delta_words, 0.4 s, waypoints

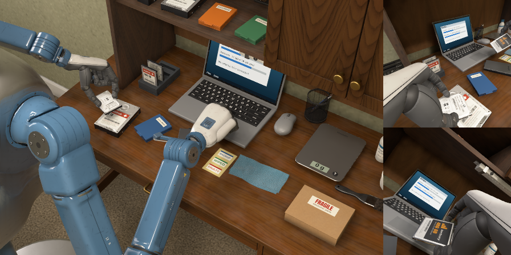R 65 1319 1277, 34 79 51, 47 -61 63, 43, tips 22 21 177, 22 105 178, 9 64 89, -15 61 79, -31 59 72. L -339 1356 1465, 28 89 -35, -78 0 -62, 28, tips 22 -32 176, 23 -99 178, 9 -64 90, -14 -61 80, -32 -59 72. Camera 2204, -2 72 69, 100 3 0

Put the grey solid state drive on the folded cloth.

R right 33 down 11 near 35 tipaway 4 cw 15 tipleft 10 close 15t503529495i503473494m500500500r500501500l501500500 L right 29 near 31 ccw 5 close 15t502476494i502522494m500500500r500500500l500500500
